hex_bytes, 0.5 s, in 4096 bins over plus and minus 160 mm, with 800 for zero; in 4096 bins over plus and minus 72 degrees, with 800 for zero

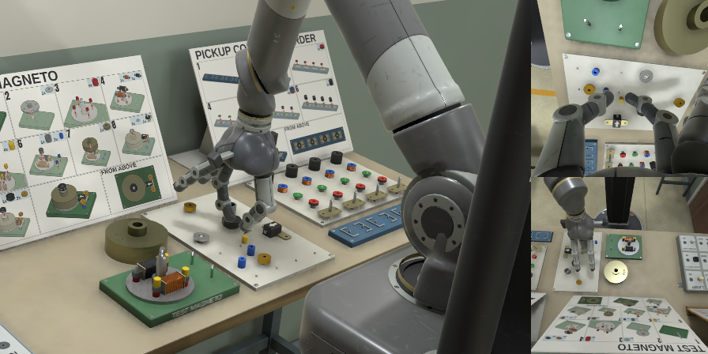R 31 706 1420, -5 100 4, -74 -6 67, 18, tips 0 -22 176, 30 124 157, 0 20 178, -30 124 157. Camera 778, 5 40 91, 99 -11 0

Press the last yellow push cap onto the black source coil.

64D8629198028017DAE17800800800800800800800800800800800800
